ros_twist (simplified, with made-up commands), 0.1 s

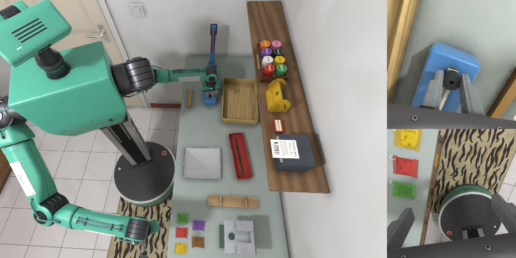R 570 75 196, 0 0 -100, 0 -100 0, 110. L -110 656 94, 1 0 -100, -24 -97 0, 23. Base. Camera 678 285 1229, -45 13 -88, 35 94 -4

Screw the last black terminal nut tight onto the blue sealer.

right_twist: {linear: {x: 0.000, y: 0.000, z: 0.000}, angular: {x: 0.00, y: 0.00, z: 0.00}}
right_gripper: {position: 0.110}
left_twist: {linear: {x: -0.003, y: -0.002, z: 0.000}, angular: {x: 0.00, y: -0.01, z: -0.21}}
left_gripper: {position: 0.038}
cmd_vel: {linear: {x: 0.000, y: 0.000}, angular: {z: 0.00}}
